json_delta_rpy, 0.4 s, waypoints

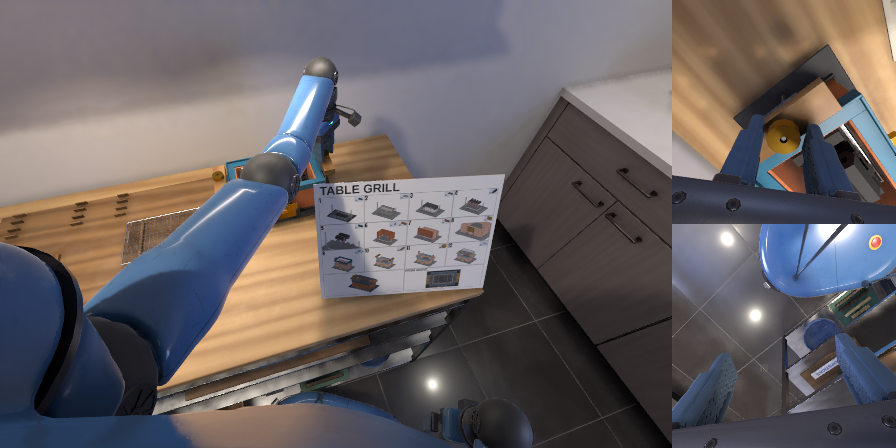R 175 -214 839, 0 0 -100, 0 100 0, 94. L 743 208 1019, 0 0 -100, -95 30 0, 38. Base. Camera 102 17 1589, 57 14 -81, 24 -97 0

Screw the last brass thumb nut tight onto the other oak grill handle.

{"right": {"position": {"x": -0.1, "y": 0.2, "z": 0.1}}, "left": {"position": {"x": 0.3, "y": 0.0, "z": 0.0}, "rotation": {"roll": 0.0, "pitch": 0.0, "yaw": 31.7}}, "base": {"forward": 0.0, "left": -0.1, "turn_left": 0.0}}
